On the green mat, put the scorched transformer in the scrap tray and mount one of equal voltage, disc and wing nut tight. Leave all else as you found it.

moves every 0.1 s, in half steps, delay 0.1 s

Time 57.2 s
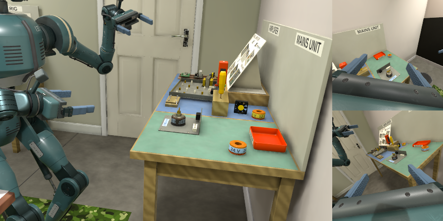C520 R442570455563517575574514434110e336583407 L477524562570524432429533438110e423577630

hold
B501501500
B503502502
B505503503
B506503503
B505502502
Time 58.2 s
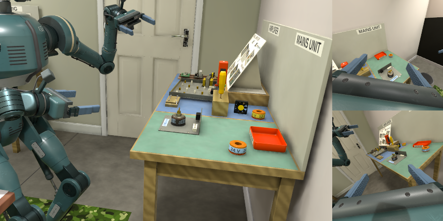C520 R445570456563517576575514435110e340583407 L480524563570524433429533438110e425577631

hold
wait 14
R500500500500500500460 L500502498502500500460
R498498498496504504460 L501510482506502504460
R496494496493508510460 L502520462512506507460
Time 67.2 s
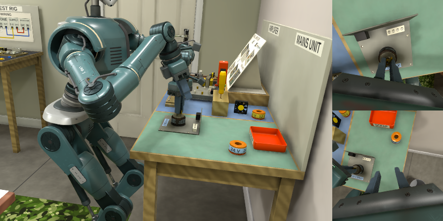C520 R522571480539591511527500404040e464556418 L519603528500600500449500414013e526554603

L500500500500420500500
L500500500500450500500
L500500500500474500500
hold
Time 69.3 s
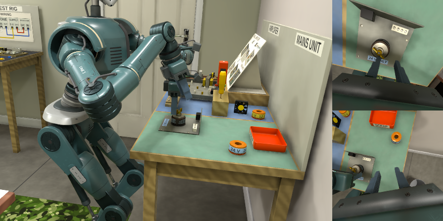C520 R522571480539591511527500404040e464556418 L514601521500600501487501401038e526555594

L532500492500526500500
L532500504500526498500
L525500517500526498500
L514500527500528500500
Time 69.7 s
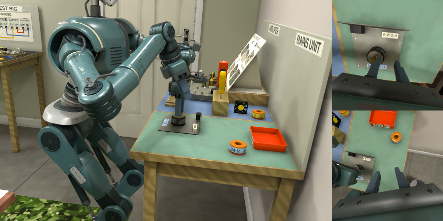C520 R522571479539591511527500404040e464556418 L520601519500600500468500405038e526553593

L500500532500528500500
L486500535500526500500
L472500532500526500500
L463500522502526500500
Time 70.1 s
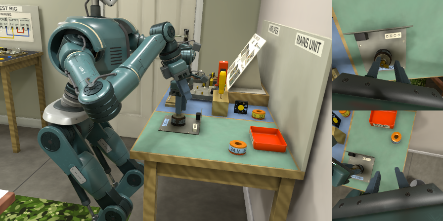C520 R522571479539591511527500404040e464556418 L520601525500600499450500413038e527553600

L459500513502526500500
L464500498500526500500
L471500486500528500500
L482500475500528502500
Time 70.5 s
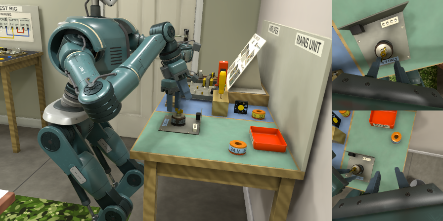C520 R522571480539591511527500404040e464556418 L512601527501600500432500426038e527553600

L496500470500526502500
L512500471500526500500
L523500475500526500500
L527498486500526500500
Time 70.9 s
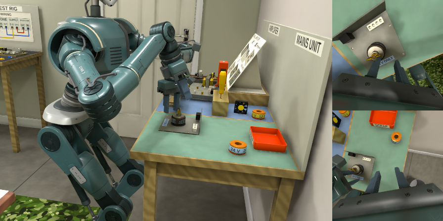C520 R522571480539591511527500404040e464556418 L511601522500600500420500440038e527552596

L528500500500528500500
L525500517498528500500
L520500529500526500500
L506500540500526498500
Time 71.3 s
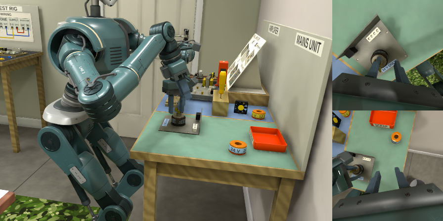C520 R522571479539591511527500404040e464556418 L516601522500600500410500457038e527551596

L493500543500526498500
L482500541500526500500
L474500532502526502500
L471500516502526500500
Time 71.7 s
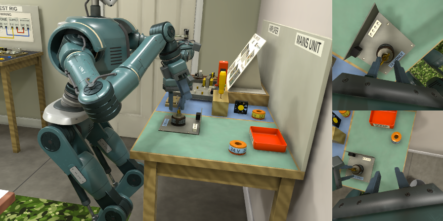C520 R522571480539591511527500404040e464556418 L516600530500600499403500475038e527551605

L470500502500526500500
L473500486500528500500
L480500475500528500500
L494498468500526500500
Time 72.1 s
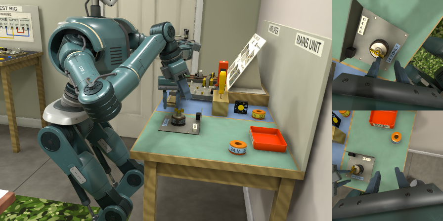C520 R522571480539591511527500404040e464556418 L510600531500600500400500495038e527551604

L506498468500526502500
L519500475500526500500
L525500486500526500500
L530500504500526500500
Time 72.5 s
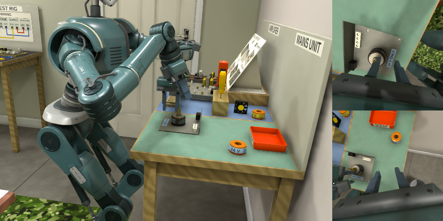C520 R522571479539591511527500404040e464556418 L511600525500600500401500515038e527550598

L533500518500526500500
L528500530500528500500
L518500539500528500500
L507500544500526498500
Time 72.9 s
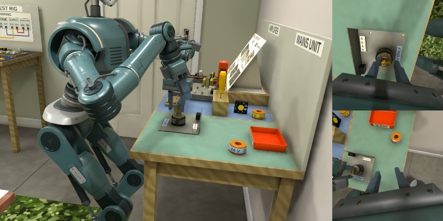C520 R522571479539591511527500404040e464556418 L517600528499600500406500534038e527549602

L496500540500526498500
L484500527500526500500
L475500516502526502500
L470500502502526502500
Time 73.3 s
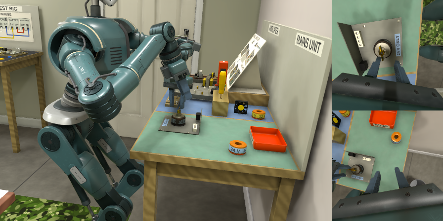C520 R522571480539591511527500404040e464556418 L516600535500600499415501552038e526548610

L471500488500526500500
L478500475500526500500
L486500469500528500500
L502498470500528500500
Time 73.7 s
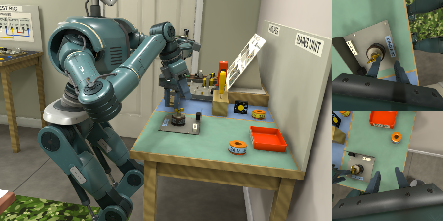C520 R522571480539591511527500404040e464556418 L511600534500600500426500568038e527548607

L517498477500526500500
L529498486500526500500
L538498498500526500500
L541500512498526500500
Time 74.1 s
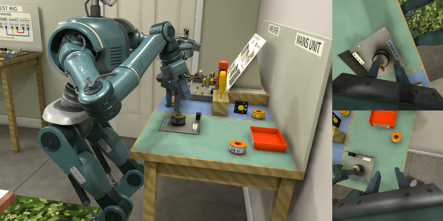C520 R522571480539591511527500404040e464556418 L513600529500600500442500581038e527547603

L539500520498524500500
L523500517500516498500
L508500508
hold
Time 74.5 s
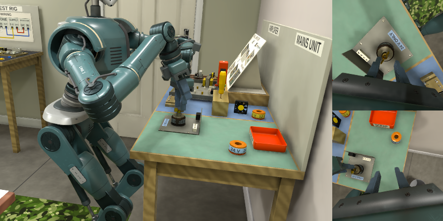C520 R522571480539591511527500404040e464556418 L520600532500600500456500590038e527547607

hold
L495508488500508500490
L491514479500516500500
L493512480500520500500
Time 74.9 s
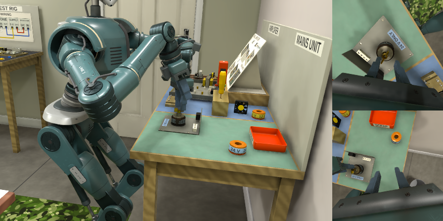C520 R522571480539591511527500404040e464556418 L520600531500600500458500591037e527547606

L495506490500520500500
L498502496500512500500
hold
hold
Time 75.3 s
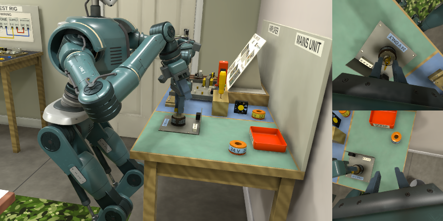C520 R522571480539591511527500404040e464556418 L519602528500600500470500595028e527548603

L500500500500500500481
hold
hold
hold
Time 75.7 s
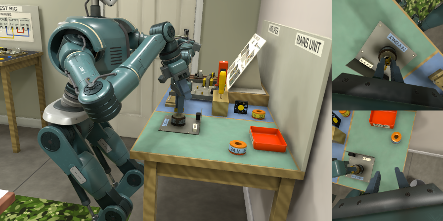C520 R522571480539591511527500404040e464556418 L519602528500600500471500596015e527548603

L500500500500496500500
L500500500500474500500
L500500500500448500500
L500500500500426500500
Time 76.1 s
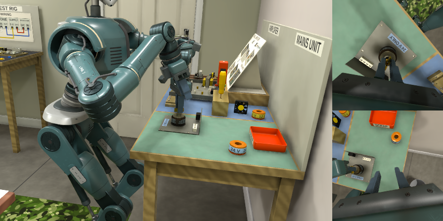C520 R522571480539591511527500404040e464556418 L519602528500600500463500593014e527548603

L500500500500414500500
L500500500498412500500
L500500500498410500500
L500500500498410500500
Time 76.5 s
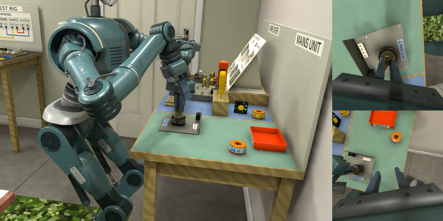C520 R522571480539591511527500404040e464556418 L519602528500600500418500557014e527549603

L500500500498410500500
L500500500500410500500
L500500500500410500500
L500500500498410500500
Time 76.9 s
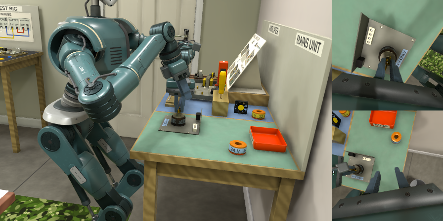C520 R522571480539591511527500404040e464556418 L519602528500600500400500494014e527551603

L500500500498414500500
L500496500500432500500
L500494500500452500500
L500496500500476500500
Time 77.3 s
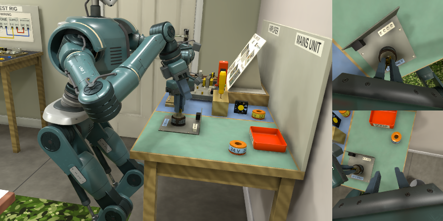C520 R522571480539591511527500404040e464556418 L519602528500600500421500439014e526553603

hold
hold
L500490500500500500500
L500480500
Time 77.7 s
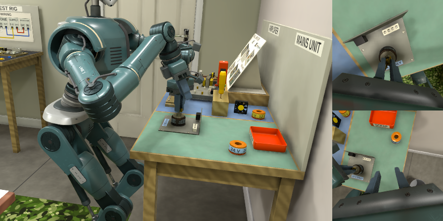C520 R522571480539591511527500404040e464556418 L519601528500600500428500431014e526553603

L500466500
R500502502 L502456506500500498500
R499508516500498500500 L512456529498500492500
R498518536500496500500 L526464559495502484500
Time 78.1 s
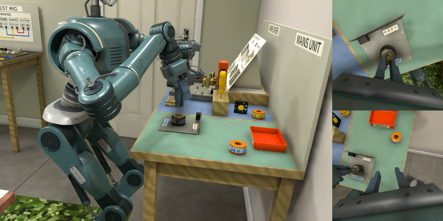C520 R522571480539591511527500404040e464556418 L519595529501600500428500430014e527550603

R498530562500494502500 L535478580493504478500
R495542582500492502500 L539492590492504474500
R496548594500490500500 L540498592492502474500
R494550599500490500500e557520553 L537498590492502474500
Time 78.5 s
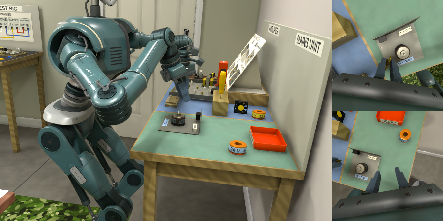C520 R521577492538592512531500405040e472561424 L526590544516599494427508432014e524547621

R494552599500490502500e558508557 L535496584493504476500
R496550598500490502500 L533496576493504478500
R496548594500490502500 L525498557495502484500
R495546586500490502500 L516498537497500490500
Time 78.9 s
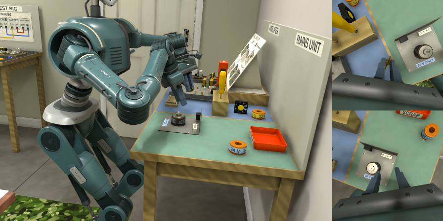C520 R520588513536592515538500407040e484565436 L534589562532594488428516433014e513546643

R496534566500492500500 L507498518
R497522542500494500500
R497510520 L500500498500500500500
hold
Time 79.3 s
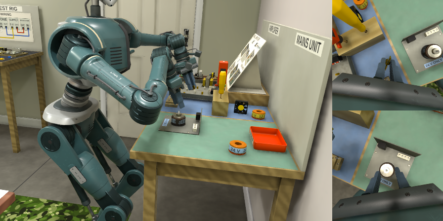C520 R519595527535592516543500410040e491569448 L536589567537592487429519432014e509546649

R500500500
hold
R500502500
R502514502
R504526504
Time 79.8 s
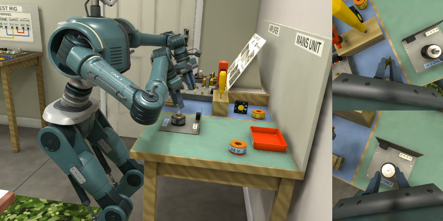C520 R519596528535592517543500410040e491570448 L536589567537592487429519432014e509546649

R504536504
R504538504
R504530502
R502518500500500500477
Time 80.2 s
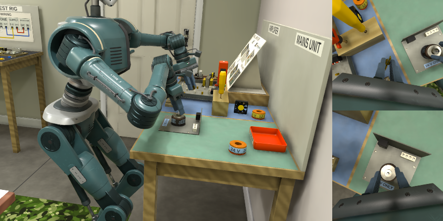C520 R520604529534592516543500410040e489573448 L536589567537592487429519432014e509546649

R500508500
R500504500
hold
hold
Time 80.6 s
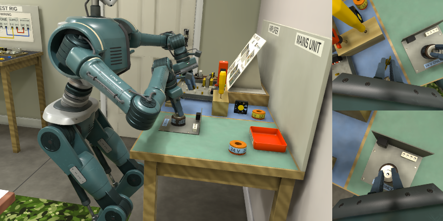C520 R520605529535592516543500410021e488574448 L536589567537592487429519432014e509546649

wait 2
R500486500
R498470500
R498454498500502500500
R499452486500504500500
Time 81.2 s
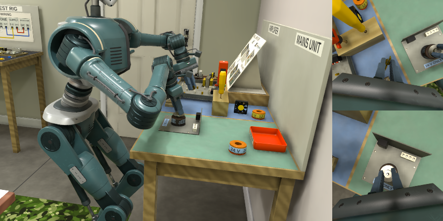C520 R520602529535592517543500410021e489573448 L536589567537592487429519432014e509546649

R495464450500514500500
R493482414500524500500 L500500500
R492496396500530500500
R492504394500530500500
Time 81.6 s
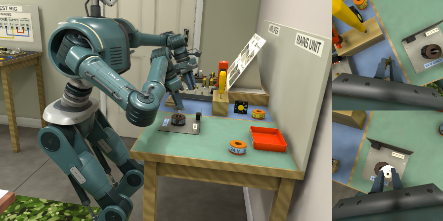C520 R519595519536592513534500406021e487569442 L536589567537592487429519432014e509546649

R492526404500528500500
R493552420500522500500
R497570454500512500500
R499576484498504500500
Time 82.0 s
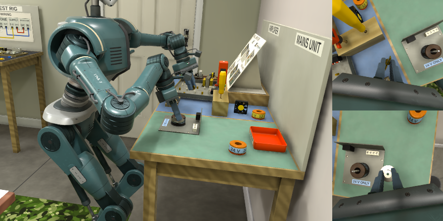C520 R518600499538592506515500401021e471569427 L536589567537592487429519432014e509546649

R500562498498502500500
R500540500
R500522500
R500512500
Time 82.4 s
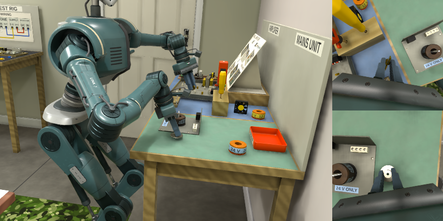C520 R517613497538592505513500401021e466574426 L536589567537592487429519432014e509546649

R500506500
hold
hold
R500502500500500500515
R500500500
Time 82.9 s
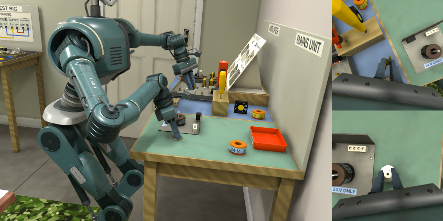C520 R517615497538592505513500401021e465574426 L536589567537592487429519432014e509546649

R500498500
R500492502
R500480502
R500464502
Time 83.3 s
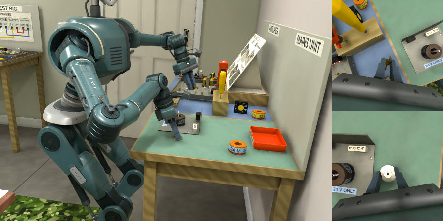C520 R517614497538592505513500401036e466574426 L536589567537592487429519432014e509546649

R500442506500498500500
R501426516502494500540e535470508
R503434548502486498500e554478527
R507456578500478496500
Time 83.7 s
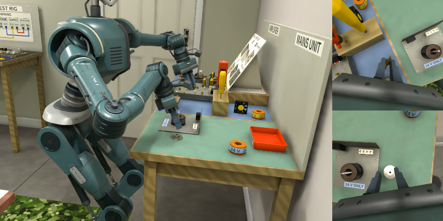C520 R517603499538592506515500401040e470570427 L536589567537592487429519432014e509546649

R508480598500472496500
R508494602502472496500
R508508592502474496500
R507520576502478496500
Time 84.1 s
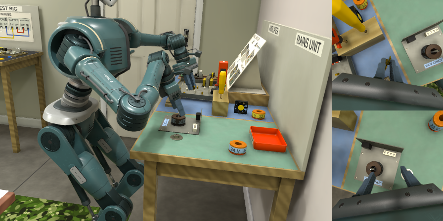C520 R519597520539591514535500406076e486571443 L536589567537592487429519432014e509546649

R503534548502486498500
R501546524502492500500
R500552508
R500552500
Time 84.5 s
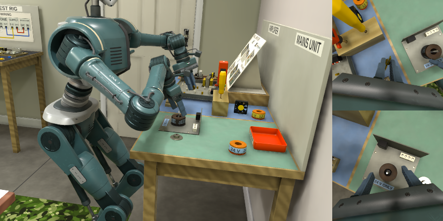C520 R520604529539590519543500410076e487574447 L536589567537592487429519432014e509546649

R500538498
R500522500500500498476
R500510500
hold
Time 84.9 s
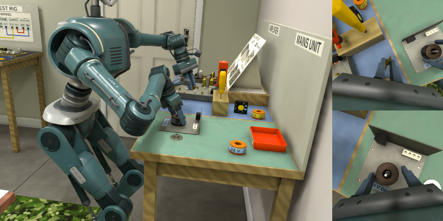C520 R520612529539590519544500410070e484578446 L536589567537592487429519432014e509546649

R500502500
hold
hold
R500484500
R500464500
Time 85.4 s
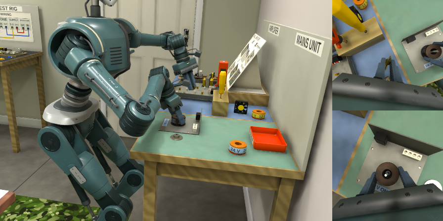C520 R520612529539590519544500410058e484578446 L536589567537592487429519432014e509546649

R500438500
R504420498
R527426488500504500500
R557446475500510500500
